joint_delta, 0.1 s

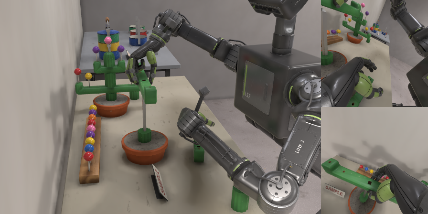R joints 119 50 -91 119 83 -75 89, 461 -117 273, 7 36 -93, 99 -16 1, 29, tips 15 23 124, 24 67 126, 6 68 125, -10 43 56, -22 42 50. L joints 53 31 -60 114 113 -62 20, 266 -53 128, -80 -35 -49, -40 92 0, 58, tips 15 -10 124, 24 -83 125, 7 -83 125, -10 -40 66, -22 -39 60. Torso joints 284. Base. Camera 754 917 640, -30 -87 -40, -95 32 0

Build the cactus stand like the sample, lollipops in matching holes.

R494500498506494503506485t502513497i499492498m500496499r500499500l500500500 L500500500500500500500499t500501500i500500500m500500500r500500500l500500500 B500500500
